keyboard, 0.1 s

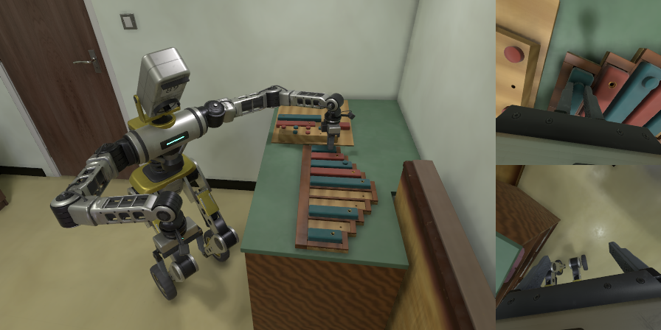R -236 754 580, 0 100 0, -76 0 -65, 110. L 310 816 1212, 0 100 0, -1 0 -100, 21. Base. Camera 1652, -4 60 80, 100 7 0

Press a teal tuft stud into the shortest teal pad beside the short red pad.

L> x21
